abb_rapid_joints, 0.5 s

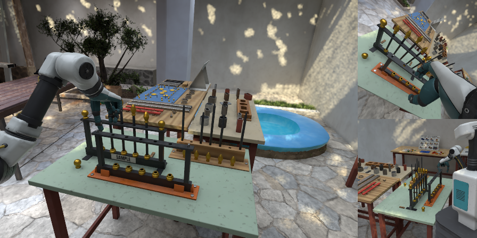R joints 45 34 103 50 -105 -15, 547 -357 302, 4 -7 -100, 88 48 0, 55, tips 15 12 124, 23 82 125, 6 82 125, -10 41 66, -21 39 60. Torso joints 317. Base. Camera 240 -965 585, 68 62 -38, 69 -73 4
MoveAbsJ [44.6,34.4,102.9,49.9,-104.5,-14.6], vmax, fine, tool0;
g_MoveTo 54.7;
Set_thumb [15.3,12.0,124.4];
Set_index [23.4,81.8,125.4];
Set_middle [6.5,81.7,125.2];
Set_ring [-9.6,40.5,66.4];
Set_little [-21.4,39.3,59.6];
Set_torso [316.7];
Set_base [0.0,0.0,0.0];

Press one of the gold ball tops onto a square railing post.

MoveAbsJ [45.0,33.7,102.5,49.1,-104.8,-15.0], vmax, fine, tool0;
g_MoveTo 55.0;
Set_thumb [15.5,11.8,124.4];
Set_index [23.4,81.5,125.4];
Set_middle [6.5,81.2,125.2];
Set_ring [-9.7,40.1,66.2];
Set_little [-21.1,39.2,60.0];
Set_base [-45.0,-50.0,14.3];
